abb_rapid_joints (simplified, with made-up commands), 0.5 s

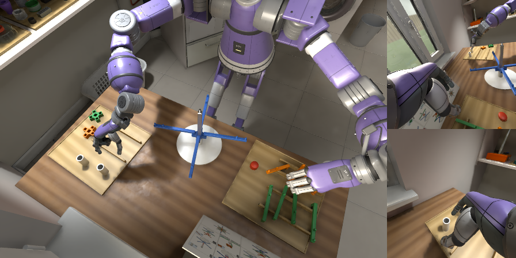R joints 104 38 -103 78 41 -67 132, 672 -256 160, 41 19 -89, 44 -90 1, 38, tips 15 11 125, 15 85 125, 6 43 74, -10 40 66. L joints 81 56 -29 66 99 -94 -37, 526 362 318, -11 -24 -96, -68 72 -11, 45, tips 15 -17 124, 21 -77 125, 4 -77 125, -12 -78 122. Torso joints 479. Base. Camera 841 196 918, -45 -24 -86, -46 89 -1
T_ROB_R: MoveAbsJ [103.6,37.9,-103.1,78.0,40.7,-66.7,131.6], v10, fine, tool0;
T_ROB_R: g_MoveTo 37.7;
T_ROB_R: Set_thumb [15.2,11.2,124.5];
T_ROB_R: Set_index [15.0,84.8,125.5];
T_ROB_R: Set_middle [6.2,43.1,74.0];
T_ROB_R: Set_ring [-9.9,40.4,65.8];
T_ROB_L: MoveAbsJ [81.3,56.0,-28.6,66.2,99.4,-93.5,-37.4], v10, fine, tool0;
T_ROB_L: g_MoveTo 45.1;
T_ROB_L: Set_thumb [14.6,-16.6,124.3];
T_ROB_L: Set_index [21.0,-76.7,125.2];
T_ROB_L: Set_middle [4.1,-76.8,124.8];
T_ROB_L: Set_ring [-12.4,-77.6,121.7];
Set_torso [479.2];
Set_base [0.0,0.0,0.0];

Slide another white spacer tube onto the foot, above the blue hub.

T_ROB_R: MoveAbsJ [96.2,43.6,-105.5,72.4,31.5,-47.9,136.8], v200, fine, tool0;
T_ROB_R: g_MoveTo 30.1;
T_ROB_R: Set_thumb [15.6,17.6,124.0];
T_ROB_R: Set_index [15.5,74.3,125.0];
T_ROB_R: Set_middle [6.1,43.1,73.9];
T_ROB_R: Set_ring [-9.9,40.4,65.2];
T_ROB_L: MoveAbsJ [81.3,56.0,-28.6,66.2,99.4,-93.6,-37.5], v10, fine, tool0;
T_ROB_L: g_MoveTo 45.2;
T_ROB_L: Set_thumb [14.7,-16.3,124.3];
T_ROB_L: Set_index [20.9,-76.4,125.2];
T_ROB_L: Set_middle [4.1,-76.9,124.9];
T_ROB_L: Set_ring [-12.4,-77.4,121.6];
Set_base [-0.2,-0.1,0.0];
